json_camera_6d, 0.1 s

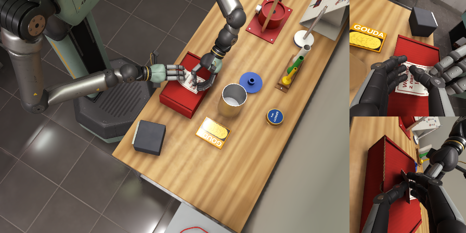R 27 -182 1403, 90 -5 43, 43 -2 -90, 0, tips 0 -8 145, 23 7 146, 0 7 148, -23 12 146. L 98 -136 1388, -47 75 45, -87 -48 -11, 4, tips 0 12 145, 23 -10 146, 0 -10 147, -23 -6 144. Base. Camera 2142, 1 -33 -95
{"right": {"position": [0.027, -0.182, 1.403], "rotation": [-0.051, -0.999, 0.000, 0.432, -0.022, -0.902], "gripper": 0.000, "thumb": [0.000, -0.008, 0.145], "index": [0.023, 0.007, 0.146], "middle": [0.000, 0.007, 0.148], "ring": [-0.023, 0.012, 0.146]}, "left": {"position": [0.098, -0.136, 1.388], "rotation": [-0.140, 0.444, -0.885, -0.869, -0.483, -0.105], "gripper": 0.004, "thumb": [0.000, 0.012, 0.145], "index": [0.023, -0.010, 0.146], "middle": [0.000, -0.010, 0.147], "ring": [-0.023, -0.006, 0.144]}, "base": [0.000, 0.000, 0.000]}

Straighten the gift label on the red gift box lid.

{"right": {"position": [0.028, -0.181, 1.400], "rotation": [-0.051, -0.999, 0.001, 0.433, -0.023, -0.901], "gripper": 0.000, "thumb": [0.000, -0.009, 0.145], "index": [0.023, 0.007, 0.146], "middle": [0.000, 0.008, 0.147], "ring": [-0.023, 0.012, 0.146]}, "left": {"position": [0.095, -0.136, 1.395], "rotation": [-0.134, 0.451, -0.883, -0.867, -0.485, -0.116], "gripper": 0.005, "thumb": [0.000, 0.013, 0.145], "index": [0.023, -0.010, 0.146], "middle": [0.000, -0.010, 0.146], "ring": [-0.023, -0.015, 0.149]}, "base": [0.000, 0.000, 0.000]}
